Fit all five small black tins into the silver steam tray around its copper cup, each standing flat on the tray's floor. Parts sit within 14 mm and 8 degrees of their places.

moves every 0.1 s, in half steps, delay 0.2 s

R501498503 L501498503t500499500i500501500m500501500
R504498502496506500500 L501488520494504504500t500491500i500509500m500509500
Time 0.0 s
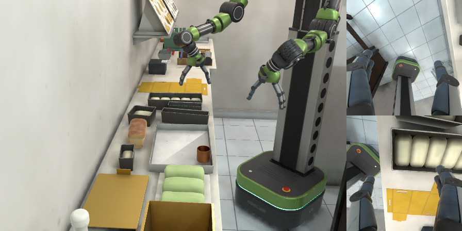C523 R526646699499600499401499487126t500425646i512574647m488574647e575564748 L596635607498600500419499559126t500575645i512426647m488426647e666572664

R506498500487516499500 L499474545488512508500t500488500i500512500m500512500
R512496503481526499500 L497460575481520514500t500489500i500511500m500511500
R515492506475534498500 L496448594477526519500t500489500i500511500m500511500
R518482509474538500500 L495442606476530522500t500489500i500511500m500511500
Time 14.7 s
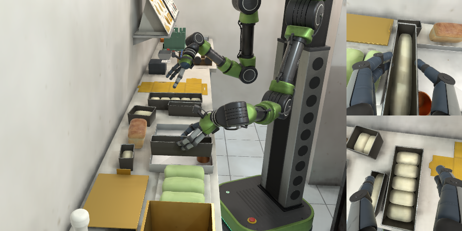C523 R497642691444582489481500598126t500425646i512574647m488574647e597641727 L508648540422563503503500600045t500531645i512468647m488469647e602631588

hold
hold
hold
hold
L500494504
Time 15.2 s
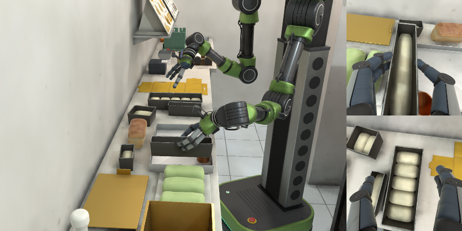C523 R497642691444582489481500598126t500425646i512574647m488574647e597641727 L508648540422563502503501600045t500531645i512468647m488469647e602631588

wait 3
L503500503
L503504503500498500500
L503512503
L504518502
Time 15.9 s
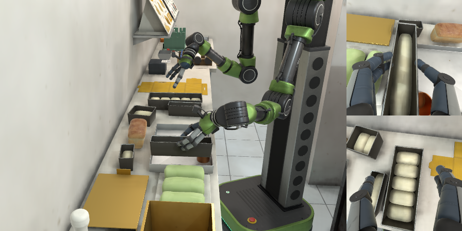C523 R497642691444582489481500598126t500425646i512574647m488574647e597641727 L508648540422563502503501600045t500531645i512468647m488469647e603631589

L504526502
L502534501
L501542503
L501548503
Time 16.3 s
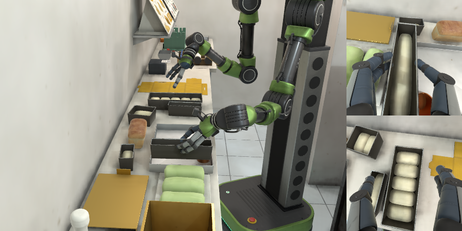C523 R497642691444582489481500598126t500425646i512574647m488574647e597641727 L508651540422563501502500600045t500531645i512468647m488469647e603632589

L503546503
L503536503
L504522502
hold
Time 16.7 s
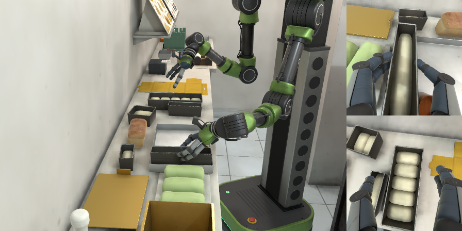C523 R497642691444582489481500598126t500425646i512574647m488574647e597641727 L508661540422563501502500600045t500531645i512468647m488469647e604632590

hold
hold
hold
L502496501500500500500
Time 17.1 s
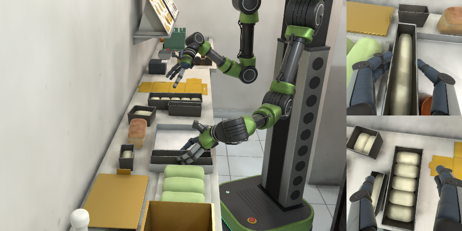C523 R497642691444582489481500598126t500425646i512574647m488574647e597641727 L508663540422563501502501600045t500531645i512468647m488469647e604632590

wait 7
Lt500475492m500521494
L501498503t500488497i500511498m500510498
Lt500501500i500500501m500500501
Lt500502500i500498500m500498500
Lt500502500i500497500m500497500
Lt500503500i500496500m500496500
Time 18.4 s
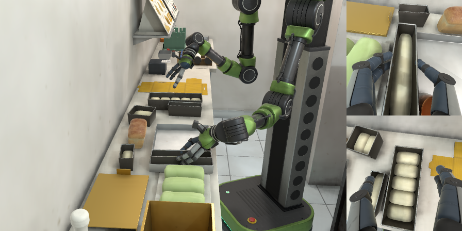C523 R497642691444582489481500598126t500425646i512574647m488574647e597641727 L508662540422563501502501600047t500532645i512467647m488469647e604632590

Lt500506500i500494499m500494499
Lt500506501m500495500
Li500497500m500496500
Li500499500
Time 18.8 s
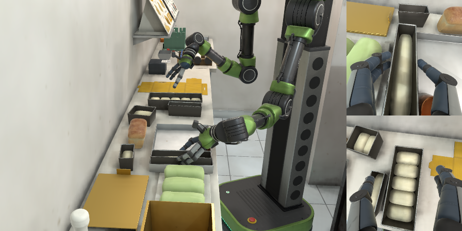C523 R497642691444582489481500598126t500425646i512574647m488574647e597641727 L508662540422563501502501600055t500536645i512463647m488464647e604632590

hold
hold
R511518500499506502500t500505500i500495500m500495500 L506466502501498498500
R522534498499512502500 L513434505501496498500
R529544497500516504500 L532404511500490500500
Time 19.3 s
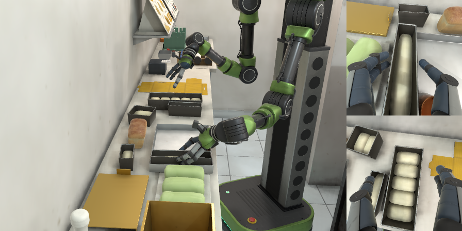C523 R497642691444582489481500598126t500425646i512574647m488574647e597641727 L508662540422563501502501600063t500541646i512460647m488461647e604632590

R529540499500516504500t500504500i500496500m500496500 L553398519500482500500
R520528499t500507502i500495501m500495501 L577408527500472500500
R511514500499506502500t500502500i500498500m500498500 L596430535503464499500
R504504502t500507501i500495501m500495501 L610456539503458499500
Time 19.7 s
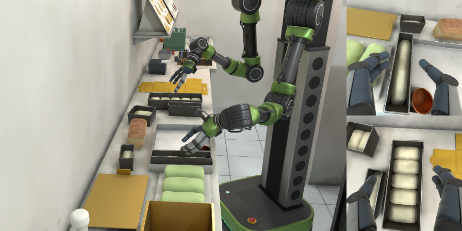C523 R501648690442581494489500599120t500431646i512568647m488568647e607640730 L512650541423563497497501600063t500541646i512460647m488461647e606634593

Rt500498499i500501499m500501499 L617478542502456501500
Rt500505501i500496501m500496501 L619496542500456500500
Rt500496499i500502499m500503499 L615504541500456500500
Ri500502499m500502499 L602508536501462498500
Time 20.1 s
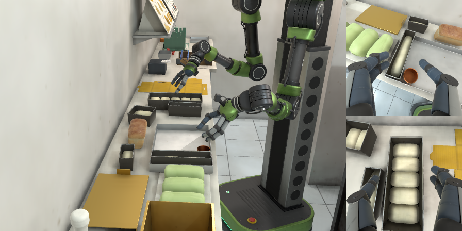C523 R502650690441581495491500600110t500437647i512564648m488564648e610639731 L530640546426564480474500597063t500541646i512460647m488461647e619640607

Ri500503499 L584510528501468498500
L553508518500480500500
L527506509500490500500
hold
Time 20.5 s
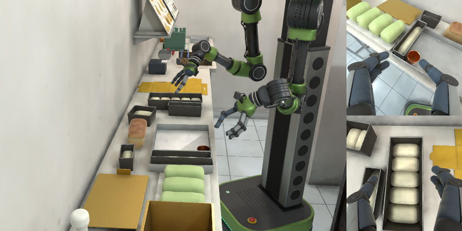C523 R502650690441581495491500600115t500433646i512565647m488565647e609639731 L548642552433565464452500588063t500541646i512460647m488461647e630642626

hold
hold
hold
hold
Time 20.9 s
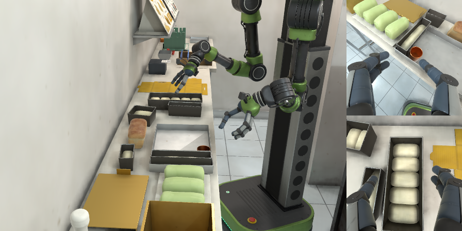C523 R502650690441581495491500600116t500433646i512566647m488566646e609639731 L551642553435565461448500586063t500541646i512460647m488461647e632641630

R504512500500508500500
R504526500498516499500
R504548500498518499500
R503562499498518499500
R502562501
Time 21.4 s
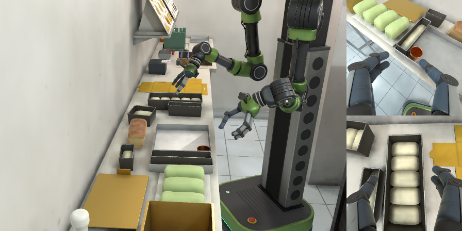C523 R502653690441581498497500600116t500433646i512566647m488566646e611639732 L551642553435565461448500586063t500541646i512460647m488461647e632641630

R500552500
R503536503t500501500
R501534503505500498500
R502530501
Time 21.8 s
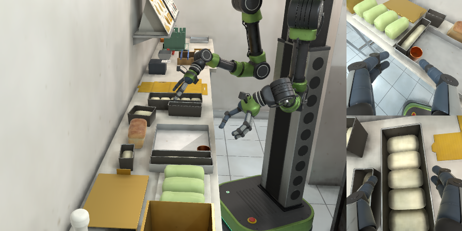C523 R502660690440580499503504600118t500431645i512566647m488566646e614638734 L551642553434565461449500586063t500541646i512460647m488461647e632641630

Rt500504501
Rt500504502
Rt500505502
R502518501
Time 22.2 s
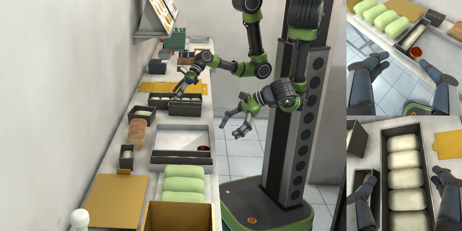C523 R502660690439580497504507600118t500431644i512566647m488566646e616637734 L552642553434565461449500586063t500541646i512460647m488461647e632641630

R501508503t500505502
R501498503
R500488504t500506502
R501486507t500506502
hold
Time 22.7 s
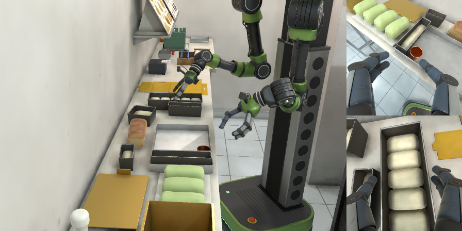C523 R502660690440580498504505600118t500431645i512566647m488566646e615638734 L551642553435565461448500586063t500541646i512460647m488461647e632641630

R501498503t500499500
R502506501t500497499
R501514498
R501518498
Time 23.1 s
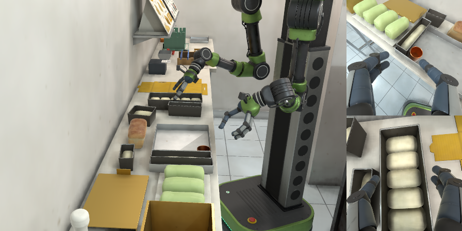C523 R502659691441581501503501600113t500436646i512566647m488566646e614638734 L551642553435565461448500586063t500541646i512460647m488461647e632641630

R502520496
R502520496
R503516499
hold
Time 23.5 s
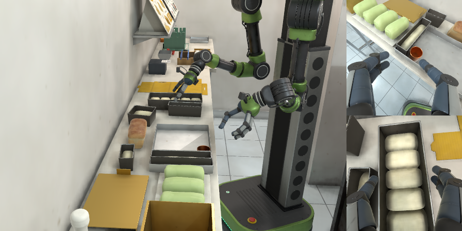C523 R502661691441581502503500600116t500433646i512566647m488566646e614638734 L551642553435565461448500586063t500541646i512460647m488461647e632641630

hold
hold
hold
Rt500505500i500495500m500494500
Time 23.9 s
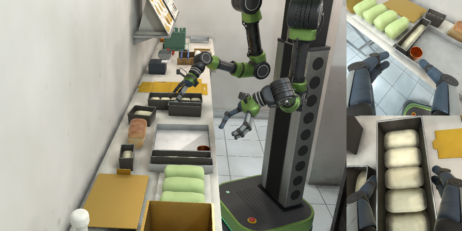C523 R502663690441581501503500600116t500433646i512566647m488566646e615638735 L551642553435565461448500586063t500541646i512460647m488461647e632641630

hold
Rt500501500i500495500m500494500
Rt500498500i500495500m500494500
Ri500495500m500494500
Ri500495500m500499500
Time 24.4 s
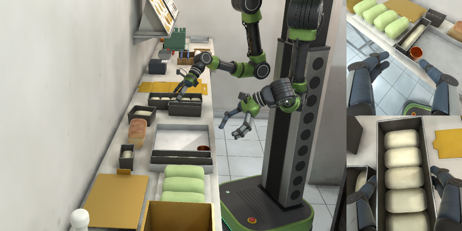C523 R502664690441581502503500600108t500435645i512561647m488560646e615638735 L551643553435565461448500586063t500541646i512460647m488461647e632641630

Rt500508502i500496501m500495501
Rt500520503i500488502m500487502 L502498501
Rt500531502i500479501m500478501
Rt500532501i500476501m500475501
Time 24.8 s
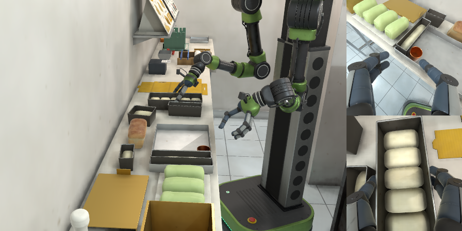C523 R502663690441581501503500600106t500435646i512558647m488558646e615638735 L551642553435565461449500586063t500541646i512460647m488461647e632641630

Ri500475500m500474500
Ri500474500m500473500
R501494503
R501472503
R500442500
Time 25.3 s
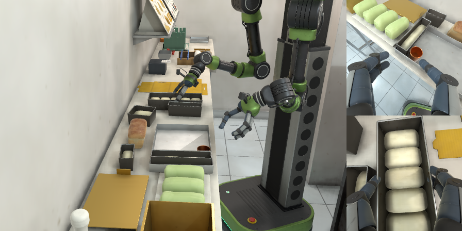C523 R502664690441581502503500600102t500439646i512558647m488558647e615638735 L551642553435565461448500586063t500541646i512460647m488461647e632641630

R500402500
R502372494499498502500
R502364479499490502500
R500370457499482502500
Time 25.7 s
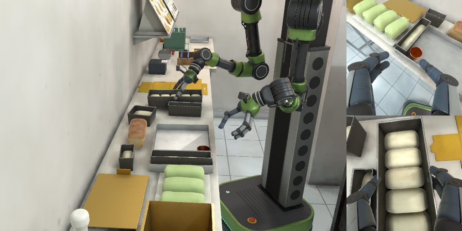C523 R502657690442581501503500600102t500439646i512558647m488558647e612638734 L551642553435565461449500586063t500541646i512460647m488461647e632641630

R498398430500470500500
R498428410500462500500
R497460397500454500500
R497478393500452500500
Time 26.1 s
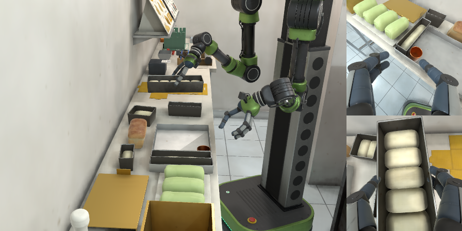C523 R502636684441581496494500600102t500439646i512558647m488558647e598641729 L551642553435565461448500586063t500541646i512460647m488461647e632641630

R495488392498452499500
R495492392497452501500
R495494392497452501500
R495494392497452501500
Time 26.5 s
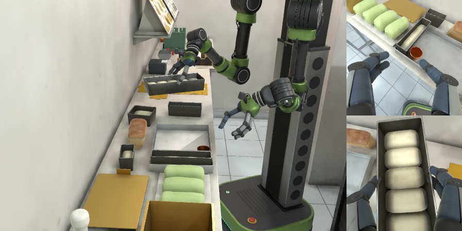C523 R500632663446581479464500593102t500439646i512558647m488558647e581641722 L551642553435565461448500586063t500541646i512460647m488461647e632641630

R495492392500452500500
R495492392500452500500
R495492392500452500500
R494494394498452499500
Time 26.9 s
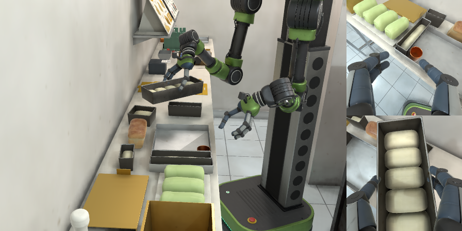C523 R498632644453581465440500580102t500439646i512558647m488558647e570639713 L551642553435565461448500586063t500541646i512460647m488461647e632641630

R496496394497452501500
R494498394497452501500
R495504392497452501500
R495510392498454499500
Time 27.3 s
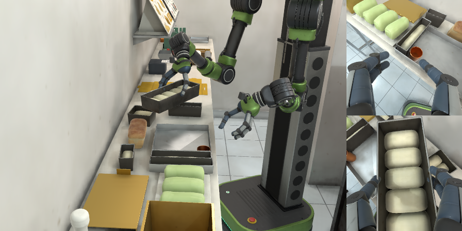C523 R497632628464581454422500562102t500439646i512558647m488558647e561635706 L551642553435565461448500586063t500541646i512460647m488461647e632641630

R494520394500454500500
R494526394500454500500
R491534395497454501500
R492540397497454501500
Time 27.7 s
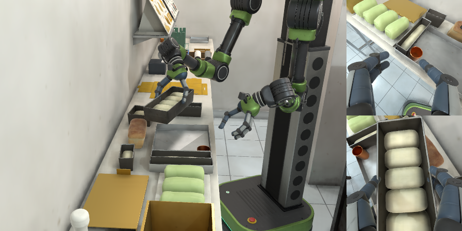C523 R495636606480581445406500535102t500439646i512558647m488558647e549626692 L551642553435565461448500586063t500541646i512460647m488461647e632641630

R493540411497460501500
R496532427500466500500
R499518456
R499504482500490500500
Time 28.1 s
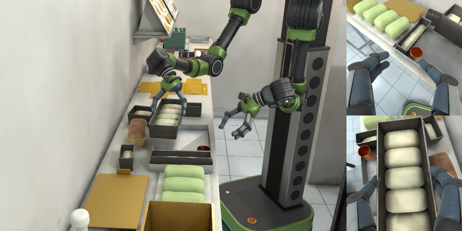C523 R494643590493581441401500512102t500439646i512558647m488558647e542617682 L551642553435565461448500586063t500541646i512460647m488461647e632641630

hold
hold
hold
hold
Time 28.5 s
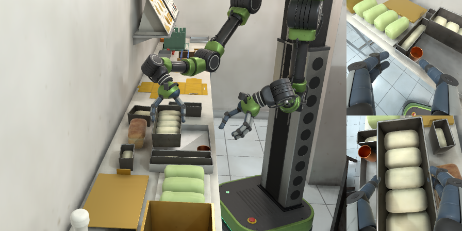C523 R494646584499581441400501503102t500439646i512558647m488558647e539611677 L551642553435565461448500586063t500541646i512460647m488461647e633641630

hold
R503492503
R502490505
hold
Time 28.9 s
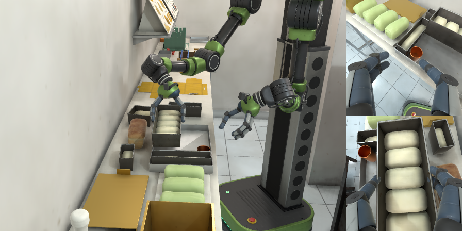C523 R494646584499581441400501503102t500439646i512558647m488558647e539611677 L551642553435565461449500586063t500541646i512460647m488461647e632641630

hold
hold
R502496505497500501500
R501502507497500503500
R501510507
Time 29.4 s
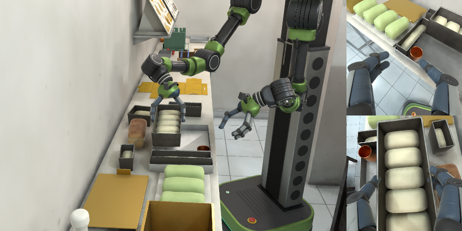C523 R494645584499581441400501503102t500439646i512558647m488558647e539611677 L551642553435565461449500586063t500541646i512460647m488461647e632641630

R501518507
R502528505
R502538505
R502548505
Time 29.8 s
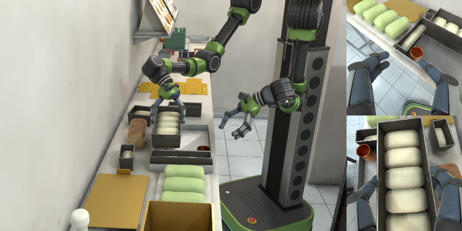C523 R494648584498580440400499503102t500439646i512558647m488558647e540612678 L551642553435565461449500586063t500541646i512460647m488461647e632641630

R502554505
R502550505
R503538503
R503520503
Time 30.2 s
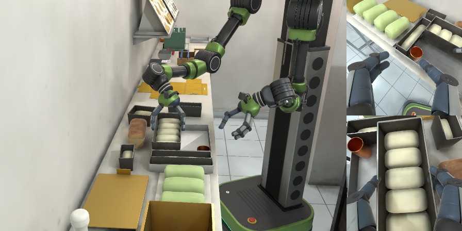C523 R494658584498580440400500503102t500439646i512558647m488558647e540612678 L551642553435565461448500586063t500541646i512460647m488461647e632641630

R501506503
hold
hold
hold
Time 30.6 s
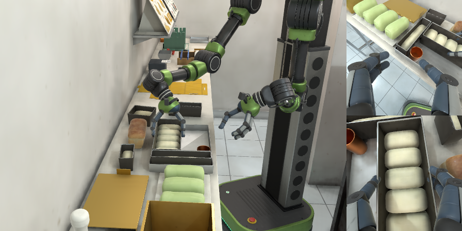C523 R494662584498580440400499503102t500439646i512558647m488558647e540612678 L551642553435565461448500586063t500541646i512460647m488461647e632641630

R501498503t500521502i500480501m500480501
Rt500507501i500493501m500493501
Rt500499500i500501500m500501500
Rt500498500i500502500m500502500
Rt500498501i500503500m500503500
Rt500497500i500504500m500504500
Rt500495500i500507500m500508500
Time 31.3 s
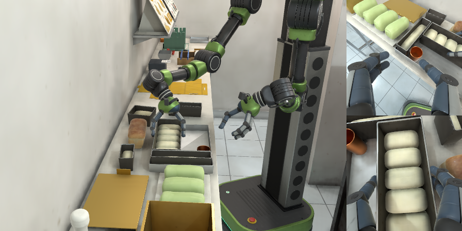C523 R494662584497580440400499503107t500436645i512560647m488560647e540612678 L551642553435565461448500586063t500541646i512460647m488461647e632641630

Rt500495500
Rt500498500m500504500
hold
hold
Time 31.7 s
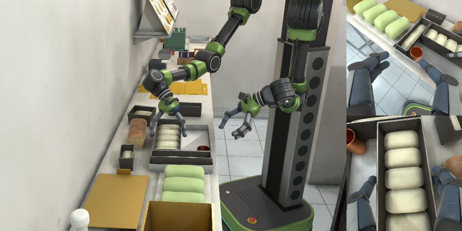C523 R494662584498580440400499503120t500431646i512568647m488568647e540612678 L551642553435565461448500586063t500541646i512460647m488461647e632641630

hold
R501476529500510500500 L478500528500506500500t500508500i500492500m500491500
R503454555500518500500 L452502554500512500500t500517500i500483500m500483500
R505430582500528500500 L429504579501520498500t500524500i500477500m500477500
R506418596501532498500 L419502592501522498500t500523499i500480500m500481500
R507418604501536498500 L412504598501524498500i500484499m500484499
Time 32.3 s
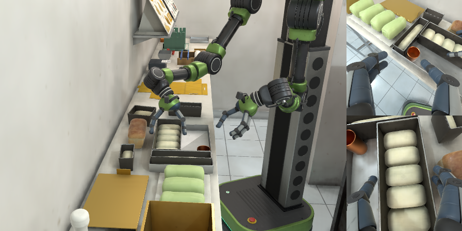C523 R494660588495580441400499508119t500431646i512568647m488568647e542616682 L548643556434565463451500587077t500548646i512454647m488453647e633641630

R506424611501540498500 L411504600503526499500
R506436617501542498500 L410506599503526499500t500503500
R506448622501544498500 L410504599502526501500i500498500
R507466626501544498500 L410504599500526500500
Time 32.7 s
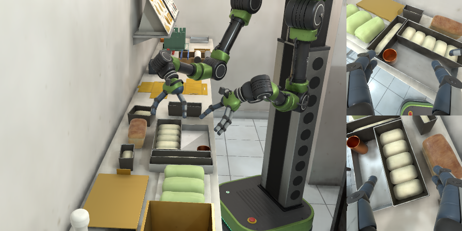C523 R494645607482581444405500531119t500431646i512568647m488568647e552629697 L531644574430566474465500594122t500570645i512431646m488431647e634642627

R506480628500546500500 L410504599501526498500
R506490628500546500500 L410504599501526498500
R506496628500546500500 L410504599501526498500
R506498628501546498500 L410506599501526498500
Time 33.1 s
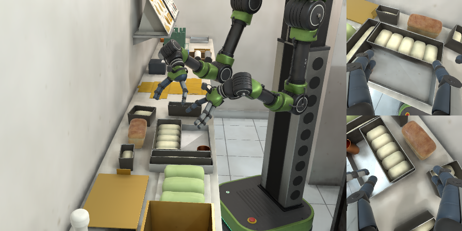C523 R495639625470581450414500552119t500431646i512568647m488568647e560635706 L518645589428567483477500597124t500571645i512430646m488430646e630642623

R506500628503546499500 L408504598501526498500
R507502626503546499500 L408504598502526501500
R507504626503546499500 L408504596502526501500
R507506626500546500500 L410504597501526498500
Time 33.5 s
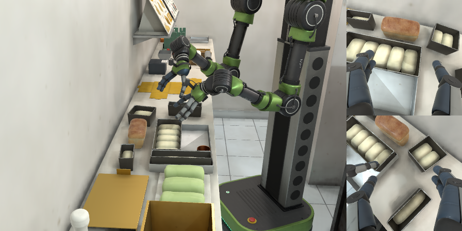C523 R496639647458581460432501573119t500431646i512568647m488568647e572640717 L502646606427568494491500600124t500571645i512430646m488430646e620641619

R505506623500548500500 L408504596501526498500
R505508623502546501500 L410504597501526498500
R505508619503546499500 L412504593501524498500
R506508606503540499500 L423502583500522500500
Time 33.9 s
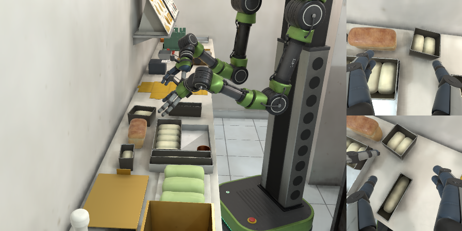C523 R497640669449582473454501589119t500431646i512568647m488568647e585642724 L486647623427569505507500600124t500571645i512430646m488430646e606639618

R505508587500532500500 L437502569500518500500
R503504555502520501500 L461500542500512500500
R502502527 L483498521
R503500508502504501500
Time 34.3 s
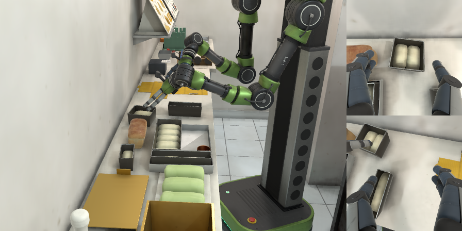C523 R497642688445582486476501597119t500431646i512568647m488568647e596641727 L473648638429569514520500598124t500571645i512430646m488430646e591634620

hold
R503498499
hold
hold
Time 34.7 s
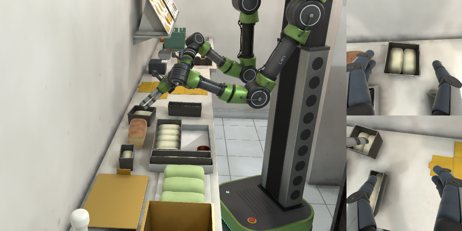C523 R497642692444582489481500598119t500431646i512568647m488568647e598641727 L470648641430569516522500598124t500571645i512430646m488430646e589633620

hold
R503500499 L503500497
hold
R503500499
hold
